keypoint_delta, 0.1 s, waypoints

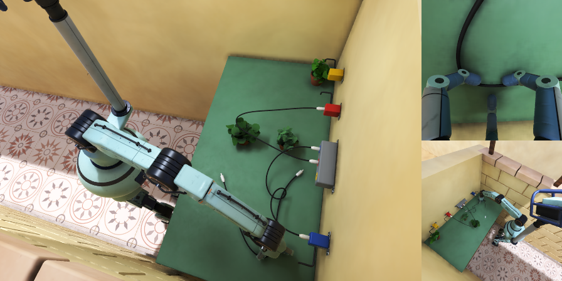R 82 1042 96, 10 99 -5, 79 -5 61, 41, tips 0 -29 132, 24 14 132, -24 14 133. Base. Camera 1043, -13 87 48, 99 15 0

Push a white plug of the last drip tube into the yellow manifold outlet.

R499503500511499507494500494t500505501i496497501m505497500 B500500500
